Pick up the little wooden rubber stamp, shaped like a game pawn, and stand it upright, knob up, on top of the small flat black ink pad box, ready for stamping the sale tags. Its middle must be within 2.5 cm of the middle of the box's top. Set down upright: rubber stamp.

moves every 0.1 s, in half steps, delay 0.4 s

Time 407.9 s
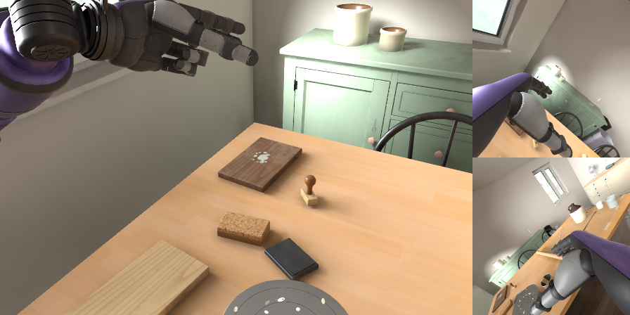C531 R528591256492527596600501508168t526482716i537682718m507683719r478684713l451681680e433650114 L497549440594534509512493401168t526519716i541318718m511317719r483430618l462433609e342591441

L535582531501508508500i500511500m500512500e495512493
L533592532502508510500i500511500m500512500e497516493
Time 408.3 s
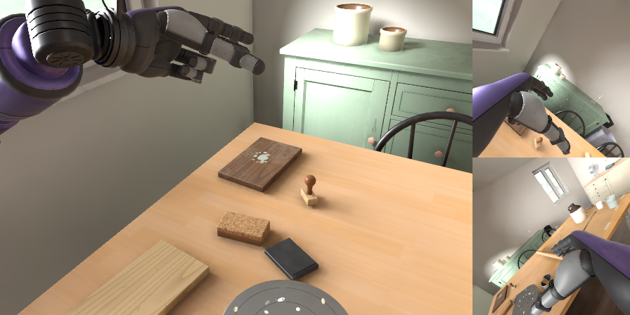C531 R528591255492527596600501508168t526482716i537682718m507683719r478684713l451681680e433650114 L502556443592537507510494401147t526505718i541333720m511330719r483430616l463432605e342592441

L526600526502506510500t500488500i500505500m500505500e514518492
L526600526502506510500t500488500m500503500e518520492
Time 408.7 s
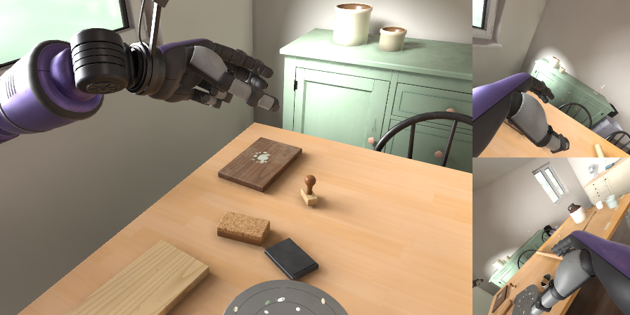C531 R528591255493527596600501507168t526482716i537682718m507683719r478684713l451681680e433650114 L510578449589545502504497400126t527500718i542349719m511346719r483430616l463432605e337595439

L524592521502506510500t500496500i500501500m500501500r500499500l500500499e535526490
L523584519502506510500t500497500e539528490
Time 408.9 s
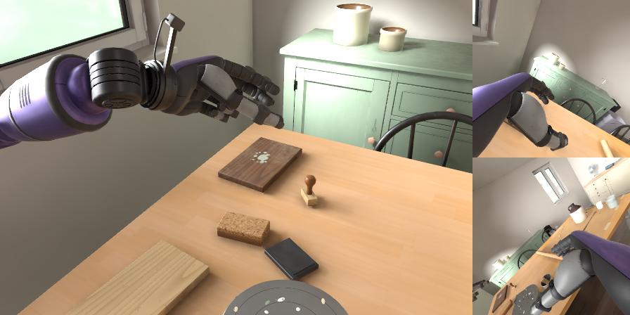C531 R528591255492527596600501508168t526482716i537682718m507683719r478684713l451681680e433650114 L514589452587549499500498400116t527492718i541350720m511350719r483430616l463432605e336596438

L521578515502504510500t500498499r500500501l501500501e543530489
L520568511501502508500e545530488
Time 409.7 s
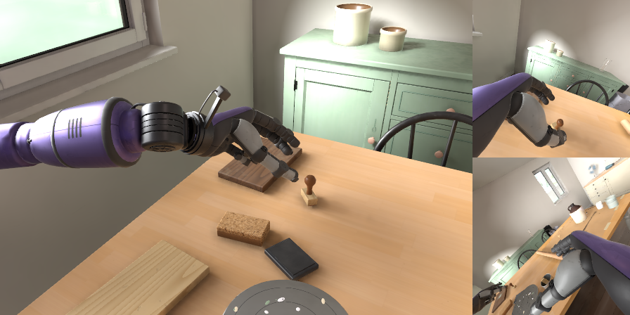C531 R528591255493527596600501507168t526482716i537682718m507683719r478684713l451681680e433650114 L526626458580560493491500400106t527484717i541352720m511352719r483429615l463432604e341601436

hold
hold
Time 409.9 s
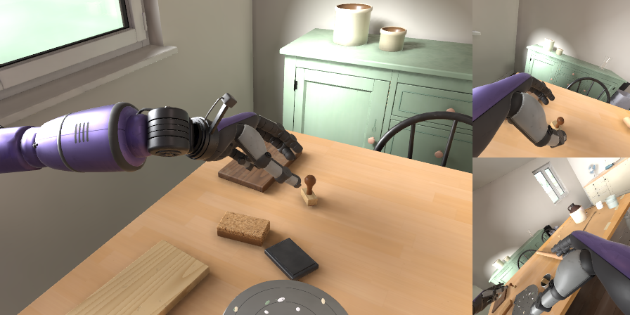C531 R528591256493527596600501507168t526482716i537682718m507683719r478684713l451681680e433650114 L527629458579561493491500400106t527484717i541352720m511352719r483429615l463432604e343603435

hold
hold
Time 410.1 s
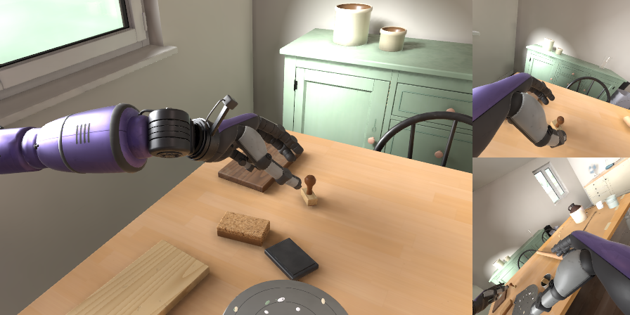C531 R528591256492527596600501508168t526482716i537682718m507683719r478684713l451681680e433650114 L528630458579561493490500400106t527484717i541352720m511352719r483429615l463432604e344603435

hold
L494496500
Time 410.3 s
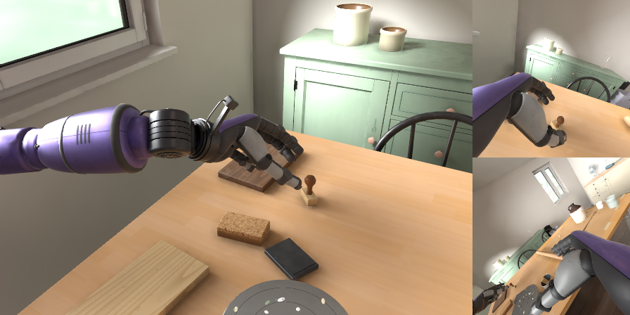C531 R528591256492527596600501508168t526482716i537682718m507683719r478684713l451681680e433650114 L528630458578562493491500400106t527484717i541352720m511352719r483429615l463432604e344604435

hold
hold
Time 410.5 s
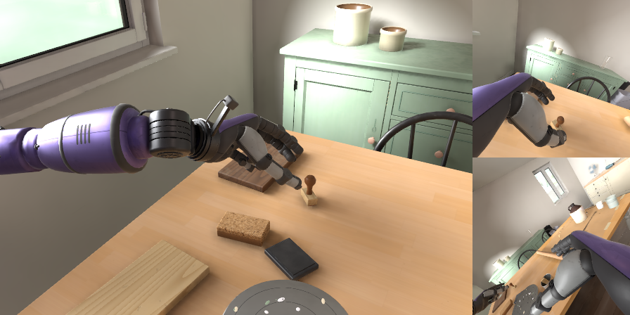C531 R528591256492527596600501508168t526482716i537682718m507683719r478684713l451681680e433650114 L528630458578562493491500400106t527484717i541352720m511352719r483429615l463432604e344604435

hold
L499502498t500494500i500505500m500505500
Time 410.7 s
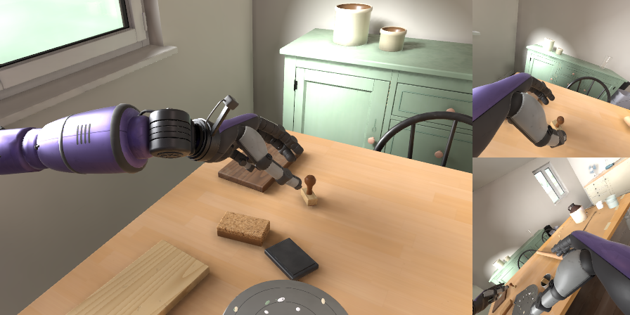C531 R528591256492527596600501508168t526482716i537682718m507683719r478684713l451681680e433650114 L528630458578562493491500400106t527484717i541352720m511352719r483429615l463432604e344604435

L502506495t500487500i500512500m500512500
L508512492i500512500m500512500
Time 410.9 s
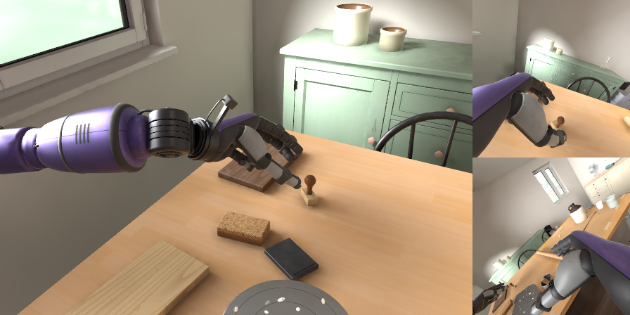C531 R528591256492527596600501508168t526482716i537682718m507683719r478684713l451681680e433650114 L527630458579562493491500400106t527484717i541352720m511352719r483429615l463432604e344603435

L511516491t500489500i500512500m500512500
L513516490t500491500i500512500m500512500
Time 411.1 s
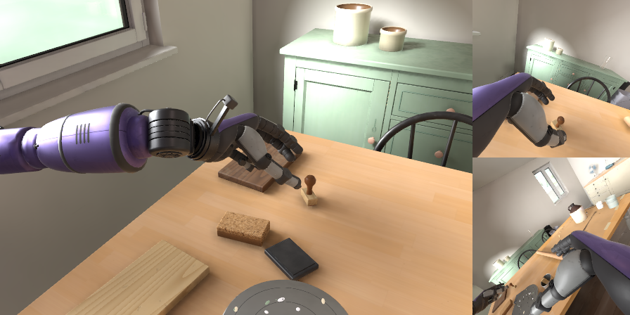C531 R528591256492527596600501508168t526482716i537682718m507683719r478684713l451681680e433650114 L527630458578562493491500400106t527484717i541352720m511352719r483429615l463432604e344603435

L513514490t499491500i500512500m500512500
L514514492t499491500i500512500m500512500
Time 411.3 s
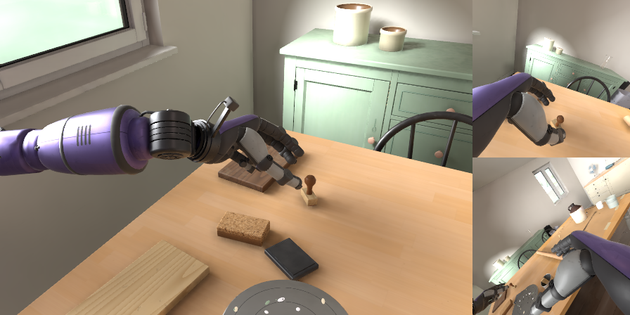C531 R528591255492527596600501508168t526482716i537682718m507683719r478684713l451681680e433650114 L528631458578562493491500400090t527476717i541360720m511360719r483429615l463432604e344604434

L514514496t500491500i500511500m500511500e540520486
L512512497t500491500i500506500m500505500
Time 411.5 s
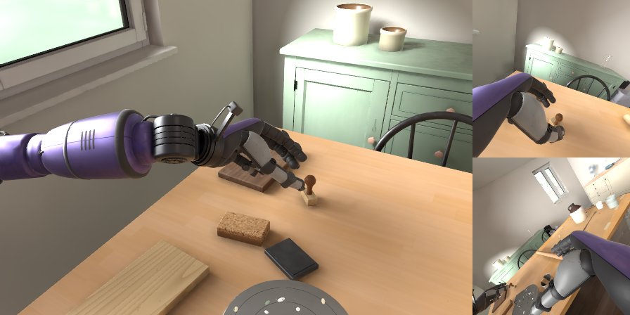C531 R528591255492527596600501508168t526482716i537682718m507683719r478684713l451681680e433650114 L530633457578562493491500400080t527472717i541365720m511365719r483429615l463432604e346606433

L507508497t500501500i500501500m500501500
L504504498t500498499i500503499m500503499r500500499l500500499
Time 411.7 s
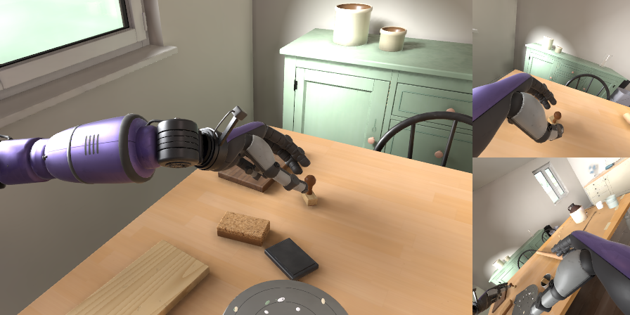C531 R528591255492527596600501508168t526482716i537682718m507683719r478684713l451681680e433650114 L532635455578562493490500400063t526464718i541376720m511375719r483429615l463432604e348608432

L503500501t500498500i500502500m500503500r500501500l500500501
L500500500t500496500l500500501
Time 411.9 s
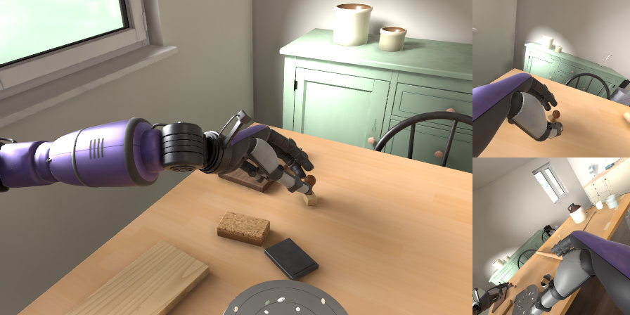C531 R528591256492527596600501508168t526482716i537682718m507683719r478684713l451681680e433650114 L534637455578562493491501400050t526459718i541383720m511382719r483429615l463432604e350610431

Lt500497500r500500501
Lt500499500
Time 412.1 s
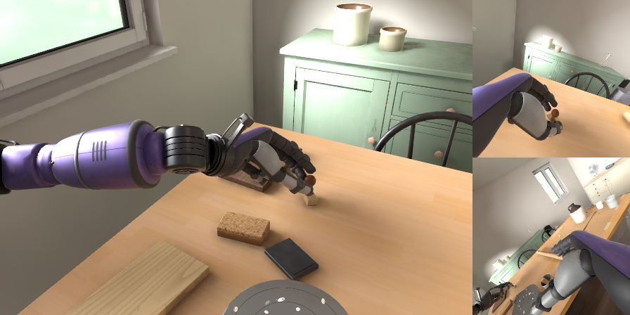C531 R528591256492527596600501508168t526482716i537682718m507683719r478684713l451681680e433650114 L535638455578562493491500400048t526457718i541383720m511382719r483429615l463432604e351611430

Lt500494499i500503499m500503499r500499498l501500498
Lt500497501i500505500m500504500r499500500l501500500
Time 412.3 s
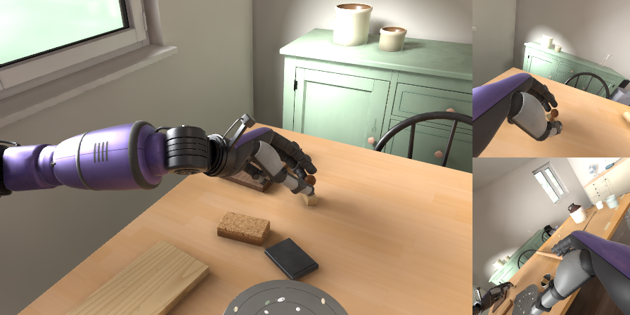C531 R528591256492527596600501508168t526482716i537682718m507683719r478684713l451681680e432650114 L536638455578562493491500400044t526456717i541385719m511385719r483430615l463432604e352611430

L498498501t500497500i500505500m500505500
Lt500497500i500504500m500504500r500500501l500500501
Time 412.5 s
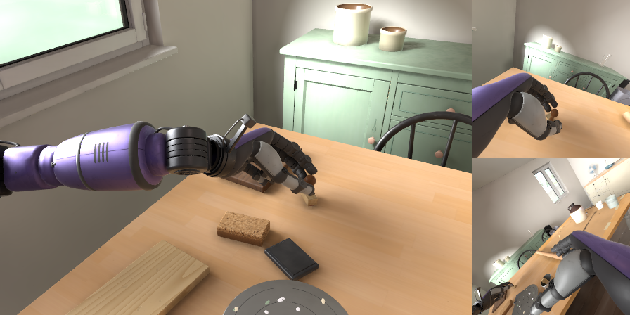C531 R528591256492527596600501508168t526482716i537682718m507683719r478684713l451681680e432650114 L536638455578562493491501400043t526454717i541385720m511385719r483430616l463432605e352611430

L500500500t500495500i500505500m500505500
L500500500i500505500m500505500
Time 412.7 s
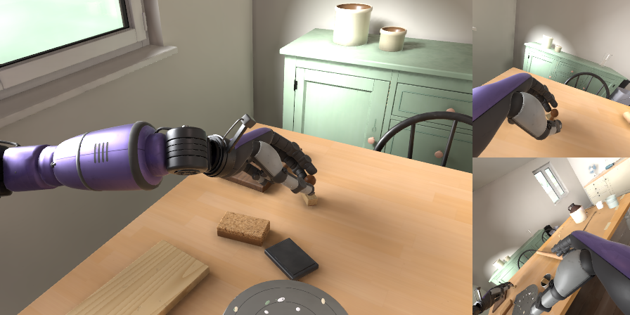C531 R528591256492527596600501508168t526482716i537682718m507683719r478684713l451681680e433650114 L536638455578562493491501400041t527453717i541386719m511386719r483429615l463432604e352611430

L500498500t500497500i500499500m500504500
Lt500496500i500498500m500505500
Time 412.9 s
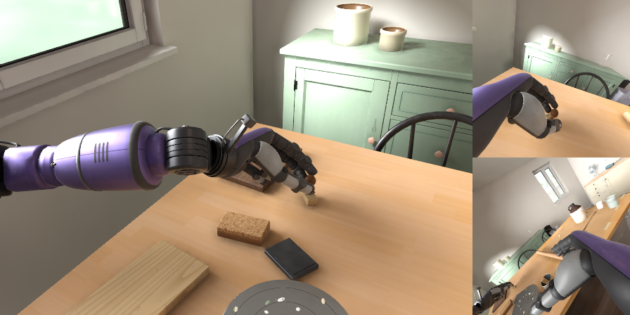C531 R528591256492527596600501508168t526482716i537682718m507683719r478684713l451681680e433650114 L536638455579562493491500400034t527450718i541390719m511390719r482430616l463432604e352611430

Lt500496500m500505500
Lt499496500m500505500
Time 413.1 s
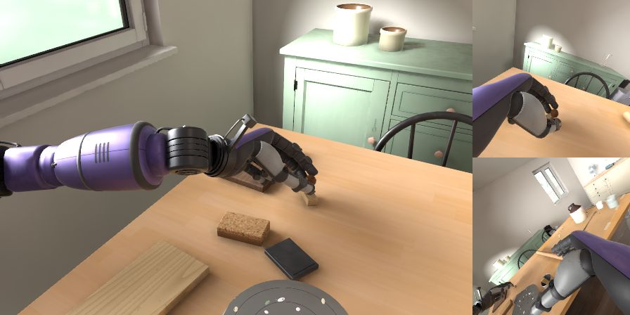C531 R528591256492527596600501508168t526482716i537682718m507683719r478684713l451681680e433650114 L536638455578562493491500400028t527447717i541393720m511393719r483430616l463432605e352611430

Lt499500500m501500500
Lt500496499i500503499m500501499r500500498l500500499
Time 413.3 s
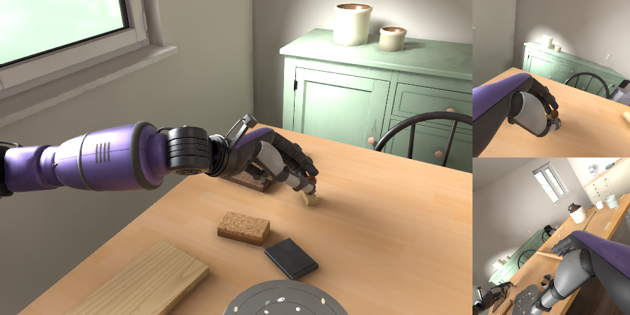C531 R528591256492527596600501508168t526482716i537682718m507683719r478684713l451681680e433650114 L536638455579562493491501400025t527446718i541394719m511395719r483430616l463432605e353612430

Lt501492498i499505499m500503498r500500495l501499495
Lt501489497i499507498m500505498r500500495
